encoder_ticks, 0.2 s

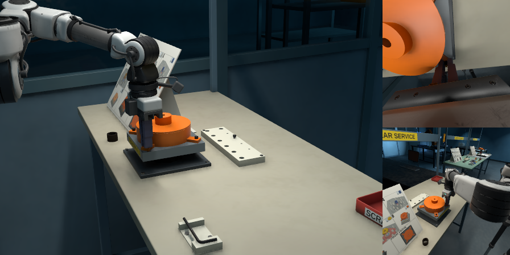R joints -82 102 94 136 -96 -79 -58, 564 82 85, -1 0 -100, 8 -100 0, 8. Torso joints 673. Base. Camera 263 -946 490, 36 87 -33, 92 -39 -3
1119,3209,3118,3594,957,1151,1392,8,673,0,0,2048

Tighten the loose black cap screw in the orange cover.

1118,3191,3109,3591,961,1133,1729,0,674,0,0,2048
